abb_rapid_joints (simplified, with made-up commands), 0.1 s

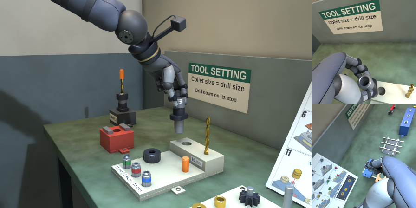R joints 133 58 -99 132 -98 98 -10, 472 -227 1218, 65 38 -66, 18 -92 -35, 96, tips 15 -12 123, 21 106 124, 4 106 125, -13 107 122, -28 104 102. L joints -40 125 20 104 69 -33 95, 593 371 1013, 16 -28 -95, -86 -51 1, 23, tips 15 -27 124, 24 -64 125, 5 -65 125, -10 -42 56, -22 -42 51. Torso joints 703. Camera 172 -138 1169, 55 80 -24, 82 -57 1
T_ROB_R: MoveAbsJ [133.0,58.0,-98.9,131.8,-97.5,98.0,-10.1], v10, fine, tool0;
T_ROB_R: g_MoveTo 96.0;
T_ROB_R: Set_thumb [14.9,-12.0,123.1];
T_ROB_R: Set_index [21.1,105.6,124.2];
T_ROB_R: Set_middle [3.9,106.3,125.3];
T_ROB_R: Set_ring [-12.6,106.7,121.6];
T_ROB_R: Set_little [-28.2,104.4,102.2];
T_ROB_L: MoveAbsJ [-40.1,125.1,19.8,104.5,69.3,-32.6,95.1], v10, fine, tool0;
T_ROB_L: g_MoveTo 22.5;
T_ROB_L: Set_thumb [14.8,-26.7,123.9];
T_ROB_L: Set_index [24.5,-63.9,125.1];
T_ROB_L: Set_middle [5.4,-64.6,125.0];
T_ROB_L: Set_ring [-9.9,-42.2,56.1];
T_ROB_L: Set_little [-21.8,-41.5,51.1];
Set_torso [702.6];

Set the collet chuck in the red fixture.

T_ROB_R: MoveAbsJ [133.0,58.2,-98.9,131.8,-97.6,97.9,-10.1], v10, fine, tool0;
T_ROB_L: MoveAbsJ [-35.3,123.0,18.4,108.9,64.5,-44.6,109.6], v200, fine, tool0;
T_ROB_L: g_MoveTo 7.6;
T_ROB_L: Set_thumb [18.3,-54.6,113.8];
T_ROB_L: Set_index [22.0,-49.6,120.2];
T_ROB_L: Set_middle [5.3,-50.1,118.8];
T_ROB_L: Set_ring [-10.0,-42.4,55.9];
T_ROB_L: Set_little [-21.4,-41.5,51.0];
